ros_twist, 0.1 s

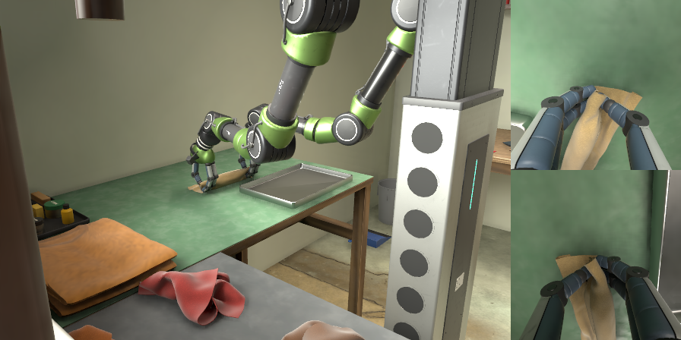R 659 -153 22, 0 0 -100, -100 7 0, 0, tips 0 -9 146, 12 7 148, -12 8 148. L 662 61 22, 0 -1 -100, 98 21 0, 0, tips 0 6 146, 12 -9 147, -12 -11 147. Base. Camera -468 974 534, 66 -69 -30, -72 -69 -1

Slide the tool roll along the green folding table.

right_twist: {linear: {x: 0.000, y: 0.000, z: 0.000}, angular: {x: 0.00, y: 0.00, z: 0.00}}
right_gripper: {position: 0.000}
right_thumb: {thumb_x: 0.000, thumb_y: -0.057, thumb_z: 0.017}
right_index: {index_x: 0.000, index_y: 0.051, index_z: 0.013}
right_middle: {middle_x: 0.000, middle_y: 0.057, middle_z: 0.013}
left_twist: {linear: {x: 0.000, y: 0.000, z: 0.000}, angular: {x: 0.00, y: 0.00, z: 0.00}}
left_gripper: {position: 0.000}
left_thumb: {thumb_x: 0.000, thumb_y: 0.062, thumb_z: 0.021}
left_index: {index_x: 0.000, index_y: -0.049, index_z: 0.015}
left_middle: {middle_x: 0.000, middle_y: -0.045, middle_z: 0.009}
cmd_vel: {linear: {x: 0.000, y: 0.000}, angular: {z: 0.00}}
